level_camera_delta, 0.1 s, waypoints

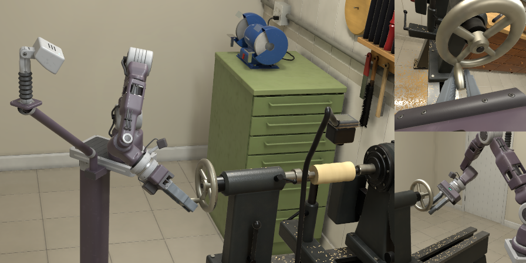R 42 883 1566, 78 61 -11, 28 -50 -82, 21. Camera 1915, 3 39 92, 100 -7 0

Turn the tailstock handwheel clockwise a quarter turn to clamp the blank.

R495485520509500503493
